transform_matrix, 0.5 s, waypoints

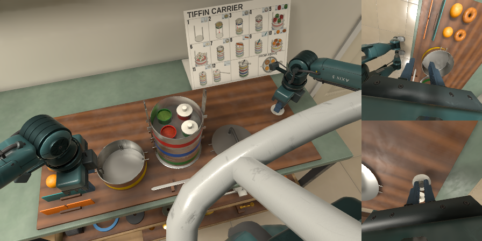R 489 -401 62, 0 0 -100, 42 -91 0, 12. L 397 247 195, 0 -1 -100, 99 -12 0, 36. Base. Camera 129 99 748, 52 -18 -83, -35 -94 -2
right matrix: 0.909 0.416 0.003 0.489 0.416 -0.909 -0.001 -0.401 0.002 0.002 -1.000 0.062; gripper: 0.012
left matrix: 0.122 0.993 0.003 0.397 0.993 -0.122 -0.009 0.247 -0.009 0.004 -1.000 0.195; gripper: 0.036
base: 0.000 0.000 0.000

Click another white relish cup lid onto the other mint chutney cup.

right matrix: 0.655 0.755 -0.003 0.526 0.755 -0.655 -0.002 -0.236 -0.004 -0.001 -1.000 0.178; gripper: 0.000
left matrix: 0.122 0.993 0.003 0.397 0.993 -0.122 -0.010 0.247 -0.009 0.004 -1.000 0.195
